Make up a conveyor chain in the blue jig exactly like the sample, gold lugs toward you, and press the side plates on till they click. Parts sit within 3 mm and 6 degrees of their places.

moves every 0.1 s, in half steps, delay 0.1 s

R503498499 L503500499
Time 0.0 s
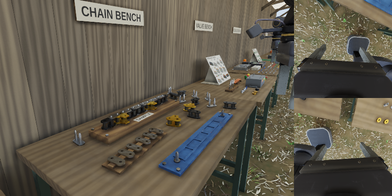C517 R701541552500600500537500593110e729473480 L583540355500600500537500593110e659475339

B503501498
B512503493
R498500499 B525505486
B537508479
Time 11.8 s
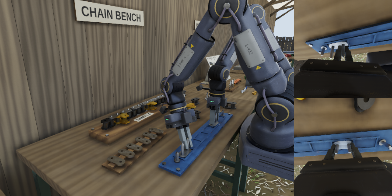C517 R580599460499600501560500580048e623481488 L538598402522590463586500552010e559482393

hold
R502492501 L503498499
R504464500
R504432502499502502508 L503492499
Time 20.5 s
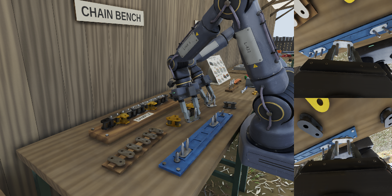C517 R586583494542582461582484555048e626491516 L548581434526594477588487546048e565478394

R532524413468468499500e466530507 L495532408474454504500
R525536434471476500500e463536510 L497544433479464504500
R514542463478482501500e466538513 L497548462485476504500
R508540482485488500500 L499542482489482504500
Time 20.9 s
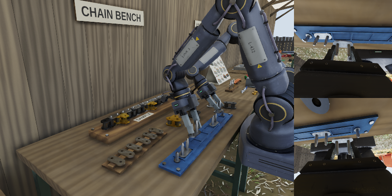C517 R592587475554571455565499576048e620496517 L547588415532590471567500574048e564479392

R504524495493494501500 L502524495
R503508499
hold
L503498499500500500500
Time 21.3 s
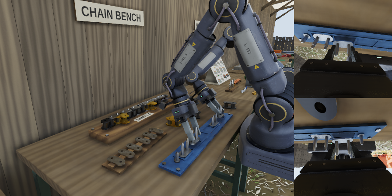C517 R593593473556568453560505579048e616501519 L546594413533589469560505580048e561481395

hold
hold
R501498503 L501498503
R503500503 L503498503
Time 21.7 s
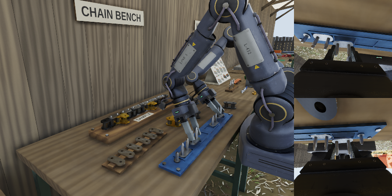C517 R593593473556568453561505579048e616501519 L546594413534589469560505580048e561481395

L503498503
hold
hold
R503506499 L502506501
R504512500501500498500 L502512501
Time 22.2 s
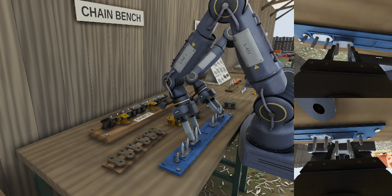C517 R593593474556568453561505579048e616501519 L547594413534589469560505580048e560481395

R504514502 L502514501
R502510501 L502510501501500503500
R501506503 L501504503
R500502504 L500500504
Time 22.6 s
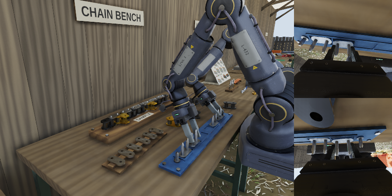C517 R593596474557568453561504579048e615503519 L547597413533589469560505580048e559482396

R500502504504500502500 L500502504504500502500
R502502501509500504500 L502502501509500504500
R503504499515500506500 L503504499515500506500
R503504497513500506500 L503504499513500506500
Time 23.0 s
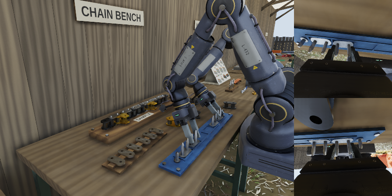C517 R593597474556569454561504579048e615502518 L546598414532590471561504579048e559481396

R503502499507500503500 L503502499507500503500
hold
R502500501
hold
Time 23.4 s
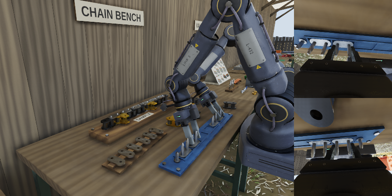C517 R593597474554574459561500580048e615500516 L546598414529593478561500580048e561480393

R503502499500500500510 L503500499500500500510
hold
hold
hold
hold
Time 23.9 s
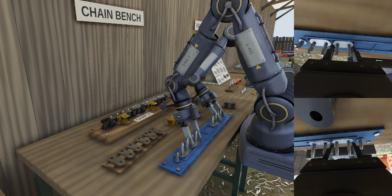C517 R593598474554574459561500580058e615500516 L546598414530593478561500580058e561481393

hold
R502492501 L502494501
R502468501 L502470501
R502440501502500501500 L502440501
R504416506504502502500 L501416507501498503500
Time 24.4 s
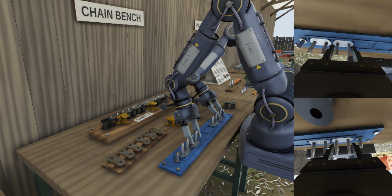C517 R593597474554574459561500580058e616499516 L547598414530593477561500580058e562480391

R505410519507504505508 L497410521503498503523
R512444558516510509500 L488444556503494508500
R517482595527518514500 L480478594505490513500
R518504617535524520500 L476500614508488517500
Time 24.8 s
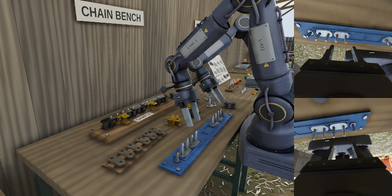C517 R594580479549578462564497577058e628489514 L545580419527594480559500581058e570476386

R517506619540526524500 L475502616511486520500
R516504617540528529500 L476500614513486521500
R515502614537530530500 L475502611513486521500
R516502612534530528500 L477510608513486521500
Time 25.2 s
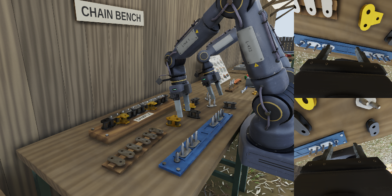C517 R597581501532591475576490564066e645481513 L540580440517598487551502586081e566478397

R515504605528528525500 L478520600512486518500
R512512586521522522500 L483532578510488513500
R509522569518516519500 L487542555509492510500
R506530542512510512500 L492542529508494508500
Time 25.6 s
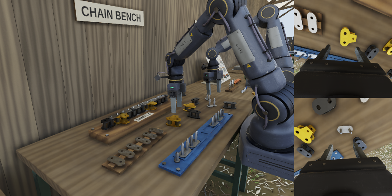C517 R600582527507600494590496543066e657478511 L535585464504600496541502591081e563481410

R504532521508508508500 L496538514
R502520505505504504500 L499522502503498503500
hold
hold
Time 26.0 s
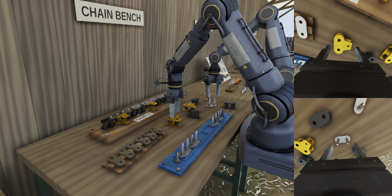C517 R601588533501600500593499537066e657479512 L534592469500600500539500592081e561484415

R501498498
hold
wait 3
R499500497
hold
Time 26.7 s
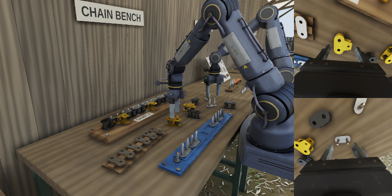C517 R601588533501600500593499537066e657479512 L534592468500600500538500592081e562483415

R501498498
hold
R503508499 L499508497
R501526498499500502500 L499524497
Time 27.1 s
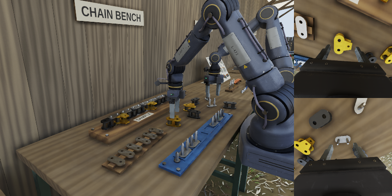C517 R601588533501600500593499537066e657479512 L534592468500600500538500592081e562483415

R501542498 L499538497
R501548498 L501544498
R501544498 L501540498
R501532498 L501530498
